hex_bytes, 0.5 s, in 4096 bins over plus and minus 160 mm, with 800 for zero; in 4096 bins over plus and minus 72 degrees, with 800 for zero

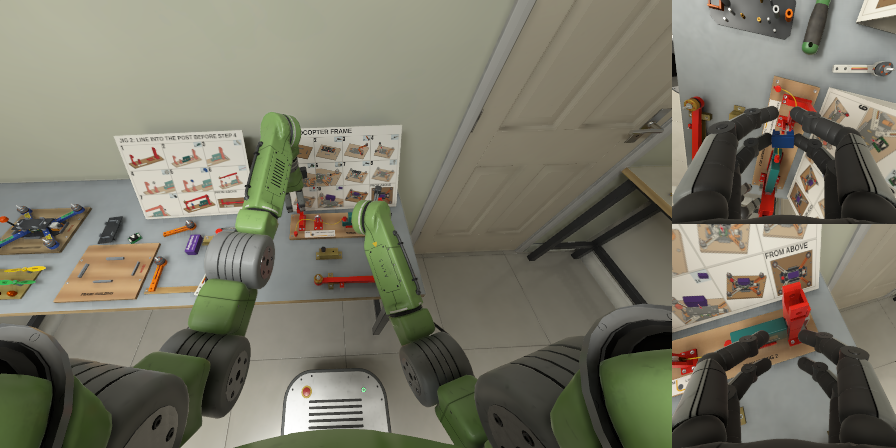R 118 634 486, 15 79 60, 97 0 -24, 32, tips 19 -24 147, 18 24 147, -18 24 147, -18 -24 146. L -130 581 504, -1 100 0, -26 0 96, 12, tips 18 14 145, 18 -14 145, -18 -20 147, -18 19 147. Base. Head -2 54. Camera 744, 0 81 59, 100 0 0

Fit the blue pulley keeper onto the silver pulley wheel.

801808803800800800BFD8008008008008008008008008008008008005A4882A7C800802932FFF8007C17EB8008567D98008607D78007A07D7800800800800800
